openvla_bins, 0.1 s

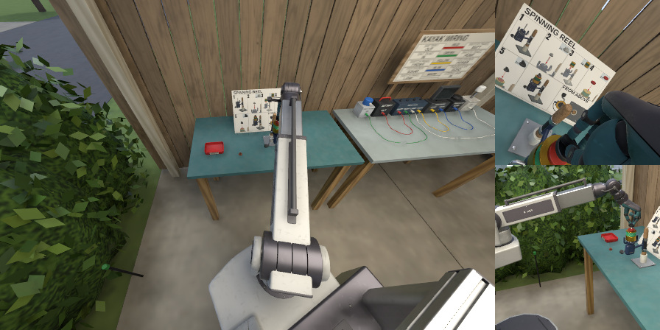R 184 -282 947, 0 64 77, 12 -77 63, 3, tips 15 39 121, 23 59 122, 1 55 122, -8 29 64, -17 31 57. Base. Camera 826, 0 -64 -77

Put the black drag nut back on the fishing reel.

130 129 129 128 128 128 0 128 129 127 128 127 127 128 128 128 128 128 128 128 128 128 128 128 128
